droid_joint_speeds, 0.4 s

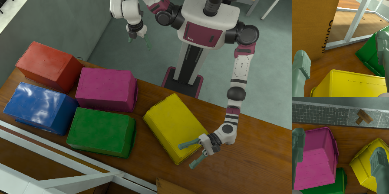R joints 9 134 115 -39 80 -152, 285 -276 1182, -1 11 -99, 15 98 11, 100. L joints 54 20 46 -97 43 -30, 719 110 1103, 75 -64 -16, -46 -69 56, 100. Torso joints 760. Camera 819 -23 1953, -33 -15 -93, -36 93 -2

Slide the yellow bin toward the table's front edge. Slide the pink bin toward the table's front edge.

[0.01, -0.61, -0.34, -0.18, 0.29, 0.47, 0.00, 0.10, 0.04, 0.06, -0.31, 0.44, -0.18, 0.00, 0.000]
